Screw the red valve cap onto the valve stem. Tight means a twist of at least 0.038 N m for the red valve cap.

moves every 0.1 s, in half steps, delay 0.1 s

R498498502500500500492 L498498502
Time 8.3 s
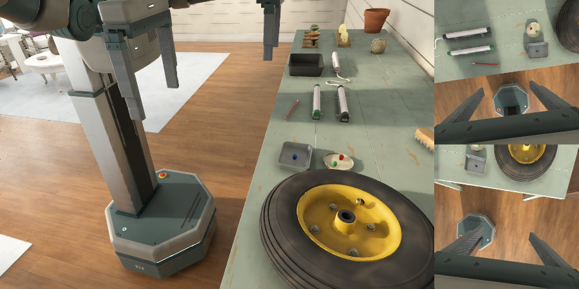C534 R468551366500600500470500404128e389474335 L536556450500600500471500404128e544512531

R494504500502500494500
R488514495503502486500
R480524491507504478500
R480528491509504474487
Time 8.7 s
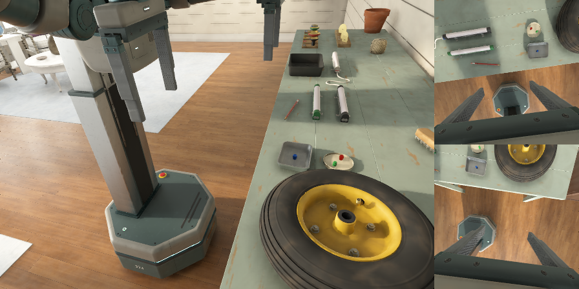C534 R467553365506600502469504405120e383484332 L536556450500600500471500404128e544512531

R488532495509502474500
R502534500507502478500e503738472
R510536502507502480500e526736489
R512536501505502482500
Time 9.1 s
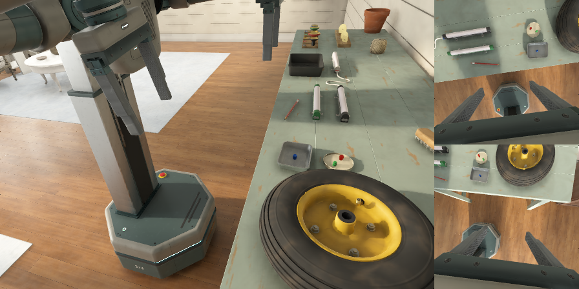C534 R466558364521598507470514406107e380523327 L536556449500600500471500404128e544512531

R508538500505504482500
R504536500505504480486e495636528
R530538507507506480500e487574521
R571540519509508478477e486506505
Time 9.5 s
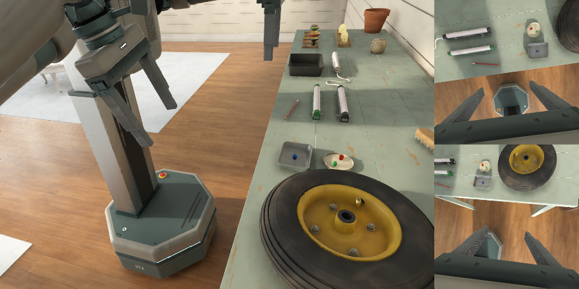C534 R469565364532594511470521407093e381547331 L536556450500600500471500404128e544512531

R591534524509508482500e497448488
R579522522e503414480
R559512519504504494500e509416480
R543506514502504496500e517436485
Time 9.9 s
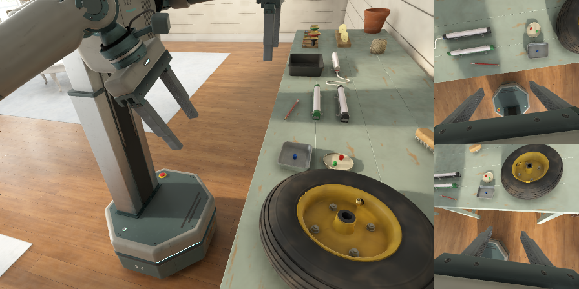C534 R482570367539591513468527409079e381536328 L536556450500600500471500404128e544512531

R537506510502504498500e532484491
R537504510e550526496
R539504512502504500500e562558499
R547506516500504502486e586580504
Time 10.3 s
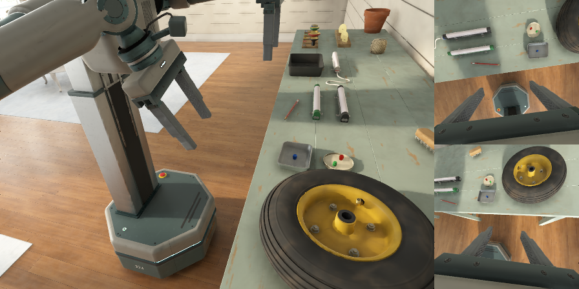C534 R488571368540591513467528410079e388537327 L536556450500600500471500404128e544512531

R565512521500506504500e621594513
R585516528500506506487
R608520533500508508500
R622522540498508510486e676554534
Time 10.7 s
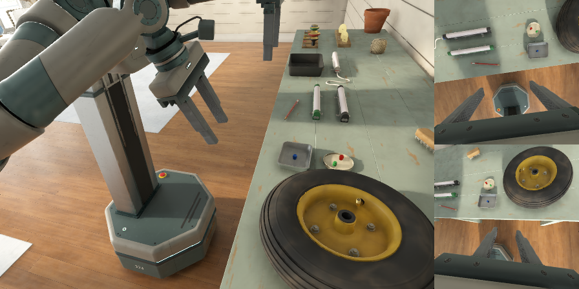C534 R500574372537592513463528411052e409551330 L536556450500600500471500404128e544512531

R630522542497510514500e674514532
R634524542497510516486e666488534
R634524542495510518500e660466537
R634526540495512518496e654466547
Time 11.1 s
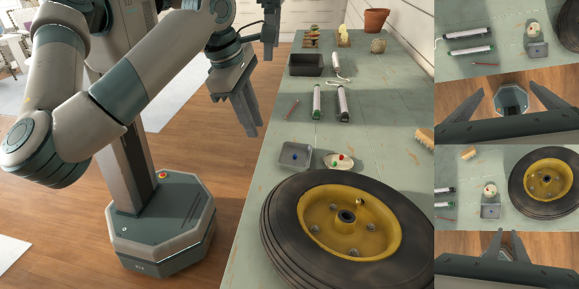C534 R522578379529595510456523413024e436552335 L536556450500600500471500404128e544512531

R634526540495512518500e651458555
R634526538495512520500e647464567
R632530538495512520500e646470581
R630536538493512520500
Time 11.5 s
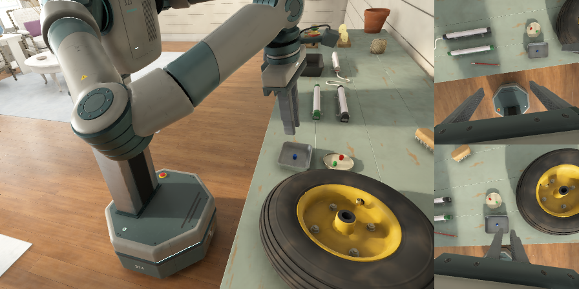C534 R544583385517598507448515416020e461546346 L536556450500600500471500404128e544511531

R628546536493512518500
R624556536493510518500
R612566533493510516500
R597574528495508514500
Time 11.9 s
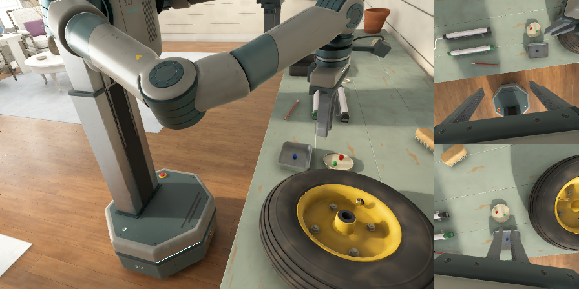C534 R565591391505600503442505419020e482543363 L536556450500600500471500404128e544511531

R577570521494506510500
R557560513
R534542508
R518524503498502498500
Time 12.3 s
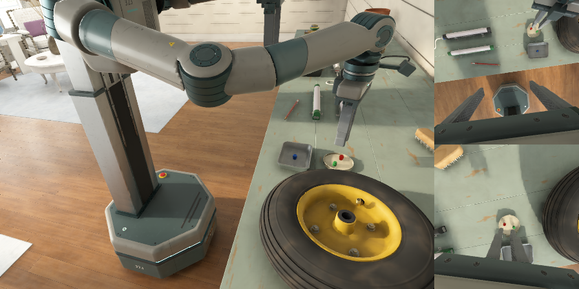C534 R576601394499600500440500420020e493542377 L536556450500600500471500404128e544511531

hold
hold
R498500500
hold
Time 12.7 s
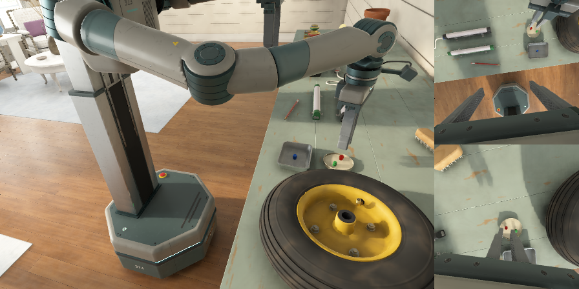C534 R577603394500600500440500420020e493543378 L536556450500600500471500404128e544511531

hold
hold
R496496502
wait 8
R500516502
R502532504
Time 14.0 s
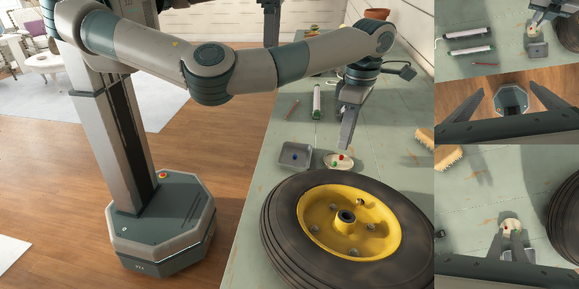C534 R577603394500600500439500420020e493543378 L536556450500600500471500404128e544511531

R502544504
R500542502
R498534502
R496524502
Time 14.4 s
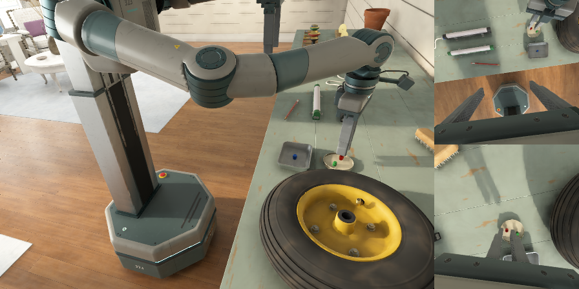C534 R578610394500600500439500420020e493546380 L536556450500600500471500404128e544511531

R496514502
R498510502
hold
hold
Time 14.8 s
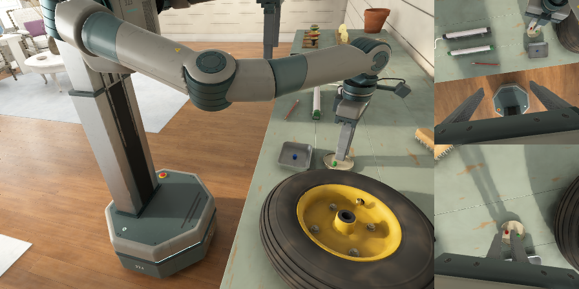C534 R577613394500600500439500420020e493547380 L536556450500600500471500404128e544511531

hold
R496498502500500500488
hold
hold
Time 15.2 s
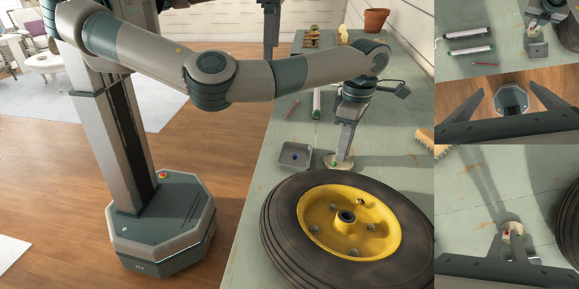C534 R578613394500600500439500420009e493547380 L536556450500600500471500404128e544511531

hold
hold
R498496502500500500497
R498496502500500500505
hold
hold
hold
R498498500
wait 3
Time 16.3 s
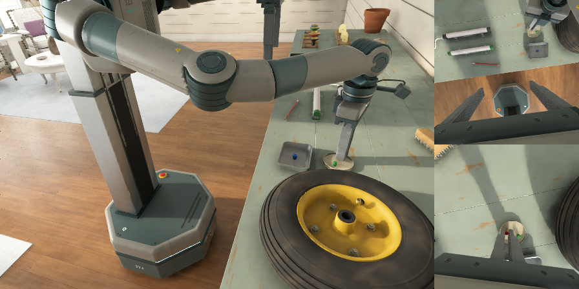C534 R578613394500600500439500420010e493547380 L536556450500600500471500404128e544511531

R496476500
R496452498
R493422484504500496500
R489404470508500492500e484472461
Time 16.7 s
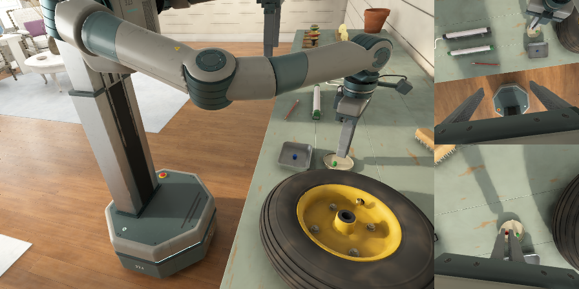C534 R577607393501600500440500420010e492544378 L536556450500600500471500404128e544511531

R482396453512500489500
R477402441514498489500
R472414423513498487500
R470432411511500487500
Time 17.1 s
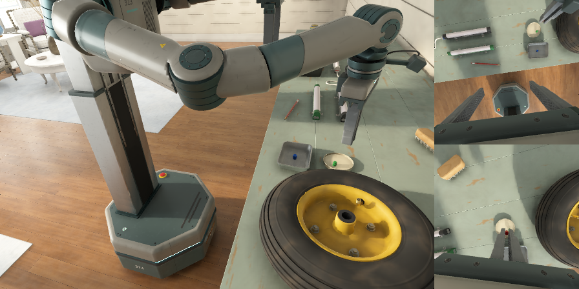C534 R575592384507600507440510420010e486540367 L536556450500600500471500404128e544511531

R465454401511500487500
R463474396511500487500
R461488390511500487500
R461496388511500487500
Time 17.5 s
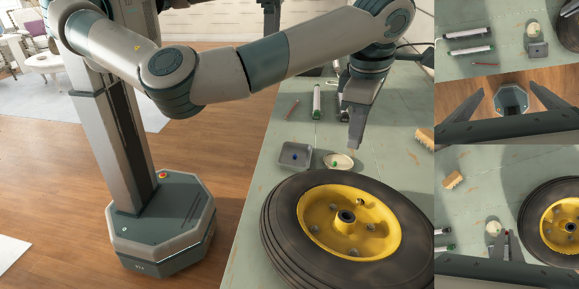C534 R569586367514598514441519421010e476539356 L536556450500600500471500404128e544511531

R461498388511500487500
R461498390511500487500
R463498396511500487500
R466498405509502488500
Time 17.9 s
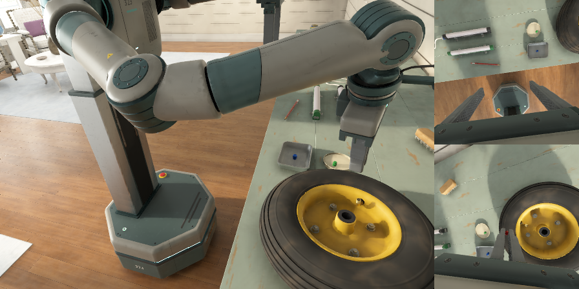C534 R563586349521596520443529423010e466539347 L536556450500600500471500404128e544511531

R472498423
R479498441504500494500
R486498465
R491498484500500498500
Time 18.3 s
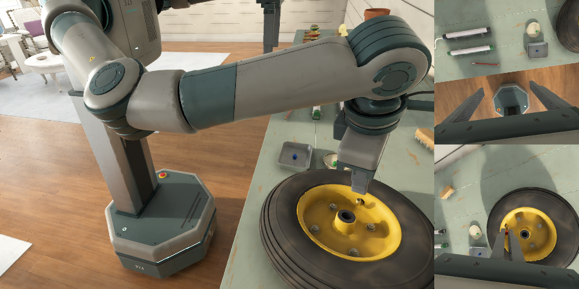C534 R560587337525594524444534424010e462538344 L536556450500600500471500404128e544511531

hold
hold
hold
R498496502
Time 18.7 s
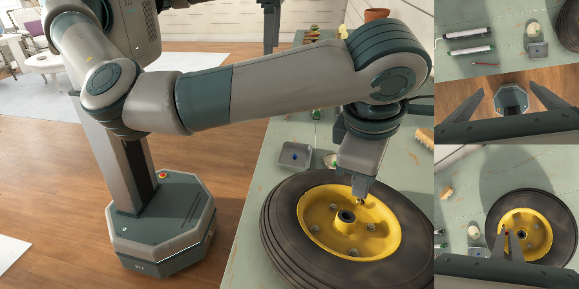C534 R559587337525594523444534424010e461539344 L536556450500600500471500404128e544511531

hold
hold
R500496504
hold
R498496504
R498496504
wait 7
R500512508502500500500
R503528512502500502500
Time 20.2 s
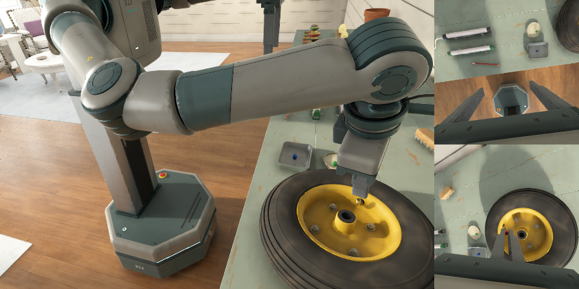C534 R560586337525594523444534424010e461539344 L536556450500600500471500404128e544511531

R503534512
R504528510
R502518508e515514513
hold
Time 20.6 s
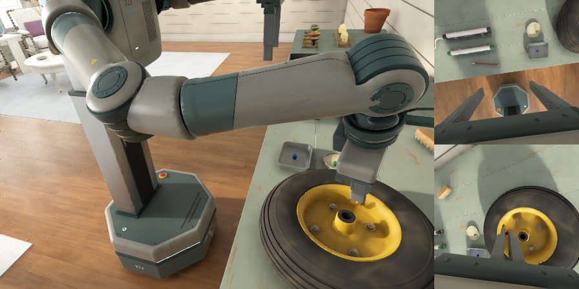C534 R561592338524594524444534425010e462541345 L536556450500600500471500404128e544511531

R498502506
R498500504
hold
hold
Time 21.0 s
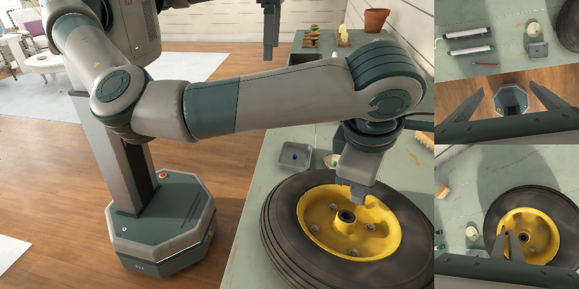C534 R561593339524594524444534425010e463542346 L536556450500600500471500404128e544511531

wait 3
R498500504
R500502504
R500502504
R500502504
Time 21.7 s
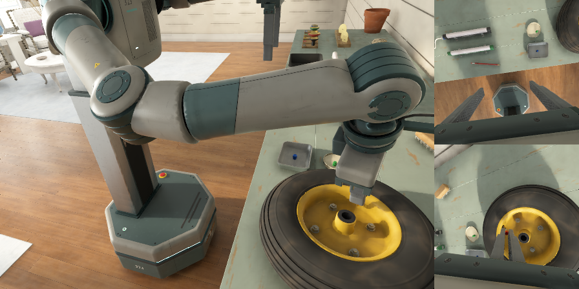C534 R561593339524594524444534425010e463542346 L536556450500600500471500404128e544511531

R500502504
R500504504
hold
R498502504
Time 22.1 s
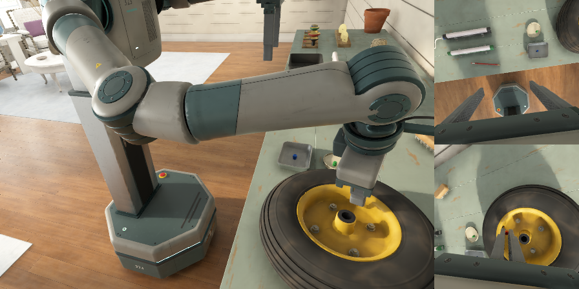C534 R561594339524594524444534425010e463542346 L536556450500600500471500404128e544511531

R498502504
hold
R500500504
hold
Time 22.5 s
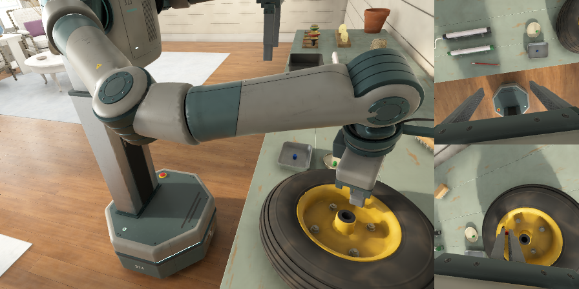C534 R561595339524594524444534425010e463543346 L536556450500600500471500404128e544511531

hold
R498500504510540510500
R498500504521582521500
R498500504529614529500
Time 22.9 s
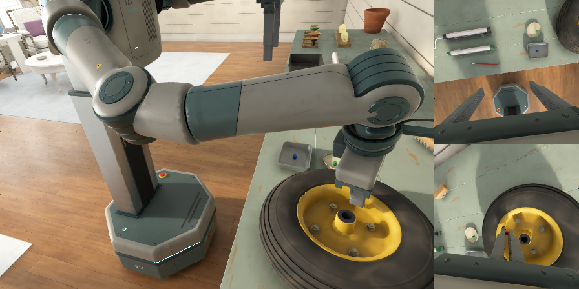C534 R561595339524594524436535432010e463543346 L536556450500600500471500404128e544511531

R498500504534628533500
R498500504534632535500
R498500504536632534500
R498500504536634534500
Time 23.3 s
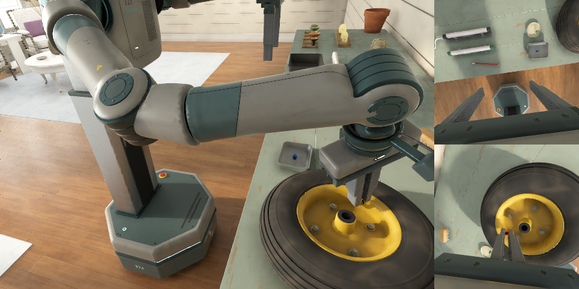C534 R561595339524594524403526497010e463543347 L536556450500600500471500404128e544511531

R498500504536634534500e511512512
R496500504534634535500
R496500504534634535500
R496500504534634535500
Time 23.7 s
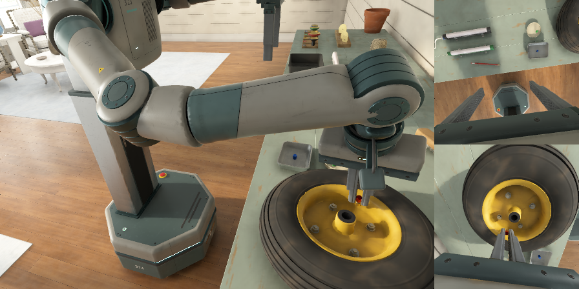C534 R561595339524594524426502567010e464545347 L536556450500600500471500404128e544512531

R496500504536634534500
R496500504536632534500
R498500506536632534500
R498500506534634535500e515512515
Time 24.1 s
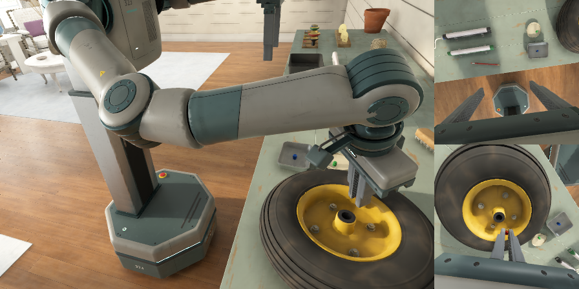C534 R561595339525594524493477597010e464546348 L536556450500600500471500404128e544512531

R498500506534634535500
R498500506534634535500
R498500506536634534500
R498500506536634534500
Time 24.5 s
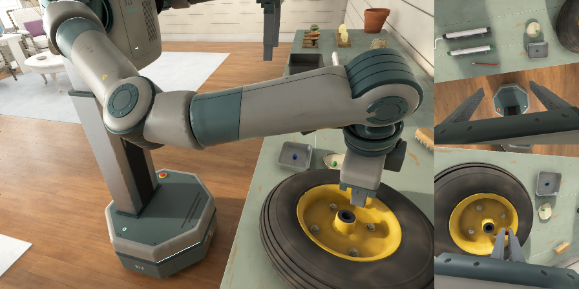C534 R561595339524594524564466569010e465548349 L536556450500600500471500404128e544511531

R498500506536634534500
R498500506536632534500
R498500506536632534500
R498498504536632534500e517510517
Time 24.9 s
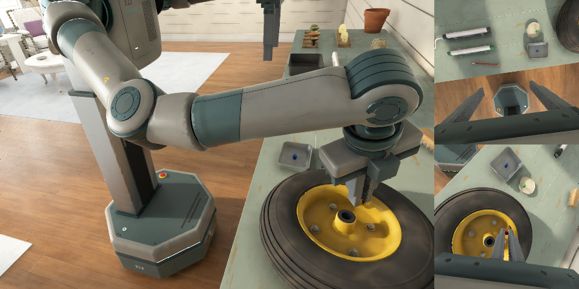C534 R561595339524594524597475499010e466549350 L536556450500600500471500404128e544511531

R498498504536634534500
R500498504536634534500
R500500504534634535500
R500500504534634533500
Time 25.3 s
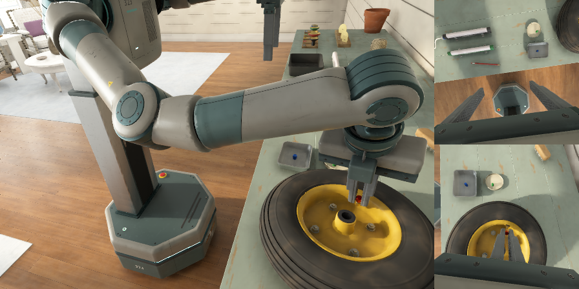C534 R561595339524594525571500430010e467551352 L536556450500600500471500404128e544511531

R500500504531626531500
R500500504523592523500
R500500504515552513500
hold
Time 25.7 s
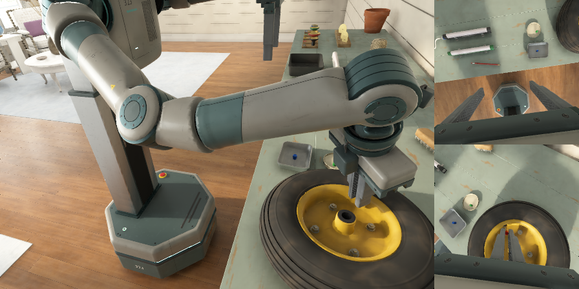C534 R561595339524594524515521403010e468552353 L536556450500600500471500404128e544511531

hold
hold
hold
R498496502
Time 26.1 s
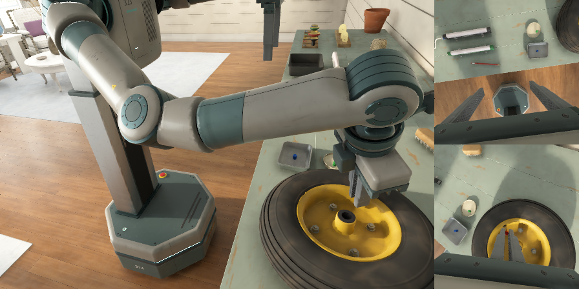C534 R561595339524594524509523403010e468552353 L536556450500600500471500404128e544512531

R498492502
R498490502
R496488500
hold
hold
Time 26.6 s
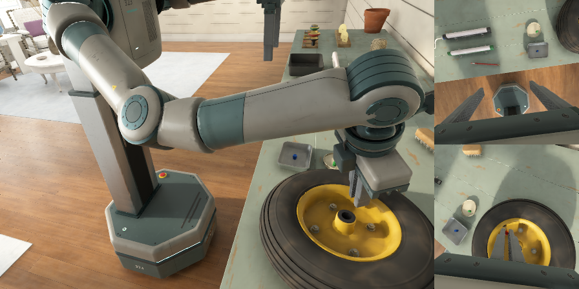C534 R561595339524594525509523403010e468552353 L536556450500600500471500404128e544511531

R498490502500500498510
R498494502498494496507
R498498504487456489500
R500502504477412477500e506494504
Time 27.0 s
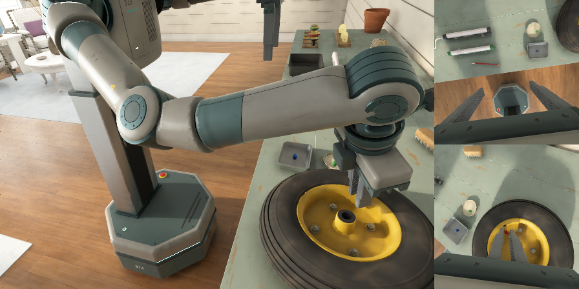C534 R561594339524594524516521404017e467552353 L536555450500600500471500404128e544511531

R500500504469380469500e500482492
R498498504464366466500
R496498502462360464500
R496498502462358464500
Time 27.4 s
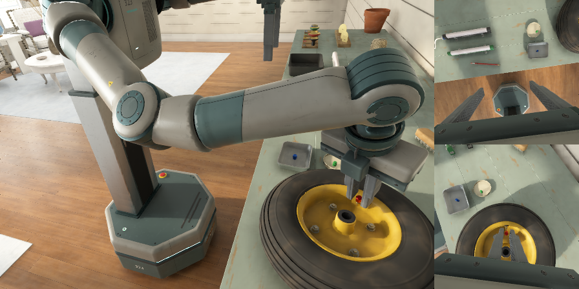C534 R561595339524594524577497436017e466550351 L536556450500600500471500404128e544512531

R498498504462358464500
R500496504462358464500
R498496502464358464500
R498496502464358464500
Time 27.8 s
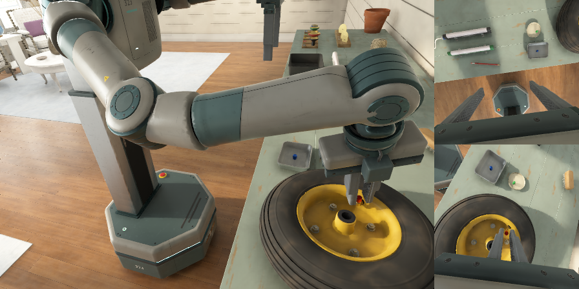C534 R562595339524594524595472513017e465547349 L536556450500600500471500404128e544512531

R496498502464358464500
R498498502462358462500
R498496504462356462500
R498496502462356464500
